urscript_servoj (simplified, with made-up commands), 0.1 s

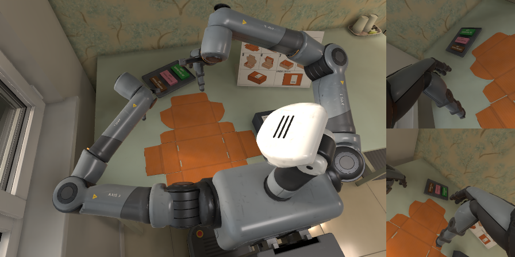R joints 109 39 -62 87 -102 97 -110, 501 87 1386, 0 0 -100, 100 0 0, 96, tips 17 -13 122, 29 106 123, 6 107 125, -18 107 121. L joints 30 81 -20 123 70 -80 45, 548 307 1209, -14 0 -99, -99 0 14, 96, tips 17 13 122, 29 -106 123, 6 -107 125, -18 -107 121. Torso joints 810. Base. Camera -65 243 1938, 53 -14 -84, -22 -97 2
right: servoj([1.9080, 0.6774, -1.0860, 1.5267, -1.7844, 1.6936, -1.9132])
right: rq_move(0)
right: set_thumb([0.017, -0.013, 0.122])
right: set_index([0.029, 0.106, 0.123])
right: set_middle([0.006, 0.107, 0.125])
right: set_ring([-0.018, 0.107, 0.121])
left: servoj([0.5269, 1.4216, -0.3458, 2.1517, 1.2159, -1.3918, 0.7927])
left: rq_move(0)
left: set_thumb([0.017, 0.013, 0.122])
left: set_index([0.029, -0.106, 0.123])
left: set_middle([0.006, -0.107, 0.125])
left: set_ring([-0.018, -0.107, 0.121])
set_torso([0.810])
set_base([0.000, 0.000, 0.0000])

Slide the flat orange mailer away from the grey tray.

right: servoj([1.9043, 0.6702, -1.0914, 1.5083, -1.7897, 1.6852, -1.9246])
left: servoj([0.5434, 1.4058, -0.3639, 2.1316, 1.2076, -1.3940, 0.7839])
set_base([-0.055, 0.000, -0.0014])
